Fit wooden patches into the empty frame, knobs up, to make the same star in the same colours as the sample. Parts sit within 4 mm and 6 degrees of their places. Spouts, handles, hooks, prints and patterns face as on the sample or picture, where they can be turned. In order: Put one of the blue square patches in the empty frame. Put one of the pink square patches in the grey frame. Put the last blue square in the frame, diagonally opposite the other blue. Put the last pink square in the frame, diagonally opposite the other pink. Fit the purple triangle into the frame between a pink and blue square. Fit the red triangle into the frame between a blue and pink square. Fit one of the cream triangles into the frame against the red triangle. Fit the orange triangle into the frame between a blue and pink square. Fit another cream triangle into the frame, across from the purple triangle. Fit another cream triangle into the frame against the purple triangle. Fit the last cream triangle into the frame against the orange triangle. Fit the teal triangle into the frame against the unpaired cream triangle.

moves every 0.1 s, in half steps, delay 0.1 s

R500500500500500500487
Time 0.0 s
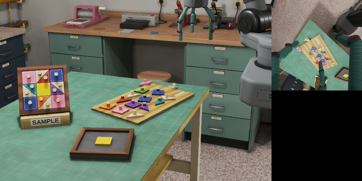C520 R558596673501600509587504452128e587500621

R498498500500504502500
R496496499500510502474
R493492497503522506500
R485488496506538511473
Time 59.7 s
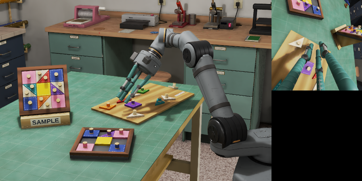C520 R484643627441570461440429462026e553596605

R517500607498514502500
R513504595498514502500
R509506582501512504500
R503506554501508504500
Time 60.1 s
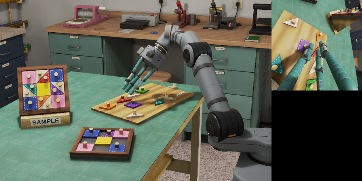C520 R488644649437570466437428469026e555602621

R497508531500506502500
R494506511
R494504501
R496504499
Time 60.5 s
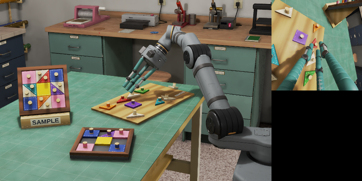C520 R487645655435569468437428471026e555604624

hold
hold
hold
R494506499
R487512496502502500500
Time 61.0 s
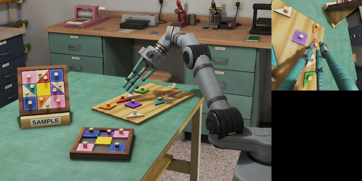C520 R487646655435569469437428471026e554604623

R483516493
R482518491
R483518493
R485516494
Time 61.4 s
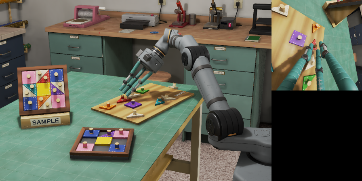C520 R483650653434569470437428471026e552605621

R491510495
R495506497e495510497
hold
hold
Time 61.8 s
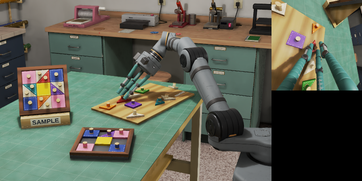C520 R481652652435569470437428471026e551607621

hold
R500500500500500500489
hold
hold
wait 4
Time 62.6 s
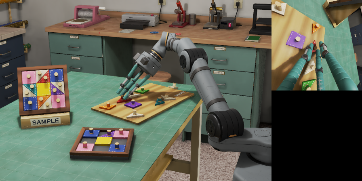C520 R481652652435569470437428471023e551607620

hold
hold
hold
R500494500500500500483
R500486500
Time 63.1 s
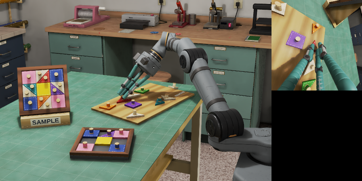C520 R481651652435569470437428471017e551606621

R500474500
R497464494500502500500
R495466481500510500500
R490472461500516500500
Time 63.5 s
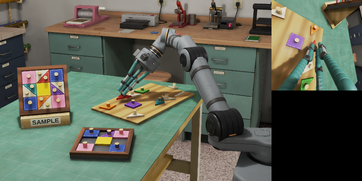C520 R481645652434569471436428472016e552603618

R484482436500524500500
R481492420500532498500
R482496412502536498500
R482496412502538498500
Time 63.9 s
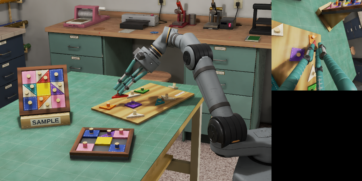C520 R477642637429569485433427486016e555595591

R480498412500538498500
R479498410500538498500
R479498410502536500500
R479498410502536498500
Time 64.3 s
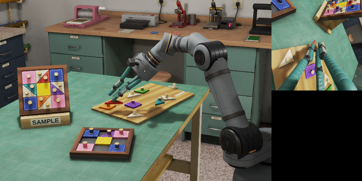C520 R473642617428569505431428506016e561586563

R478498412500538498500
R478498414500536498500
R481496420500534500500
R480496426500530500500
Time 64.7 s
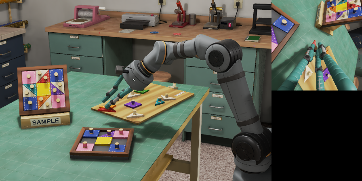C520 R469642598433570525434428524016e566582544

R480498428500530500500
R480500424498532500500
R481498420500534500500e480526451
R481498418500538500500
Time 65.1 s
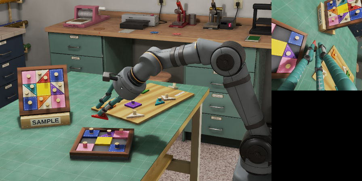C520 R465641584439570537440428536016e565583537

R481500418500538502500
R482504424502534502500
R486506437502530500500
R489508457500520500500
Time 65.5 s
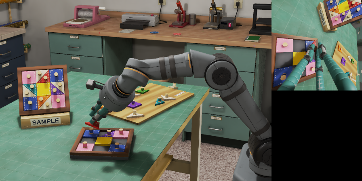C520 R462641566451569553452428550016e556590526

R492510475500512500500
R496508488
R499506496
R500506500498500500500
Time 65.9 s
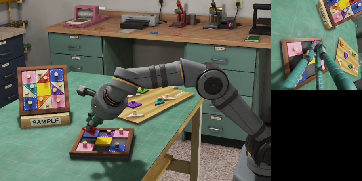C520 R460643559457569558458427555016e550594521

hold
hold
hold
R500506502
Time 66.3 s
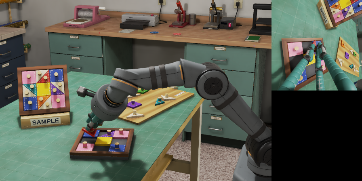C520 R460644559457569558458428555016e550594521

R500514502
R500520500
R502520500
R500518500
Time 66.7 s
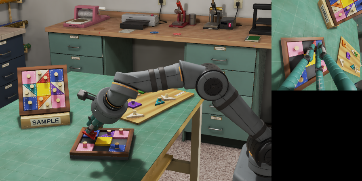C520 R460647559457569558458428555016e550594521

R500516500
R500516502
R500512502
R500508500
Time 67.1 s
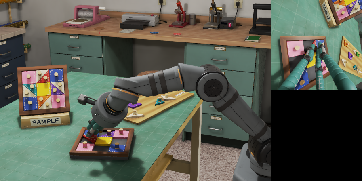C520 R460651559457569558458428555016e550595521

R500504502
R500502502
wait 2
R500502500500500500510
R500502500500500500507
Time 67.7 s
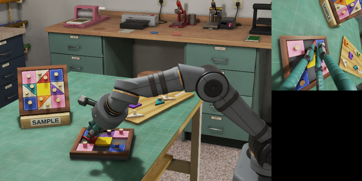C520 R460651559457569558458428555016e550595521

hold
R500500500
hold
hold
R500494500
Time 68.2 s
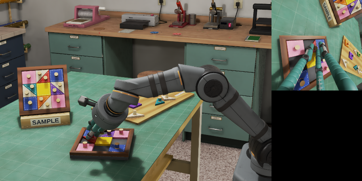C520 R460651559457569558458428555023e550595521

R500488500
R500478502
R501472506
R508474523
